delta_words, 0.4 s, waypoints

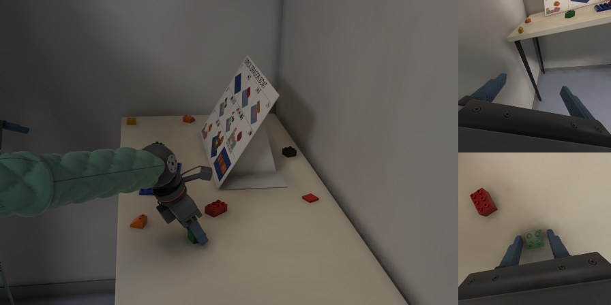R -53 673 1090, 40 89 22, 48 0 -88, 50. L -623 699 1631, 84 37 40, 22 44 -87, 110. Base. Camera 1471, 1 40 92, 100 -3 0

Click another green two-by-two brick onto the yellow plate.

R right 0 tipaway 0 close 43 L right 0 B500500500
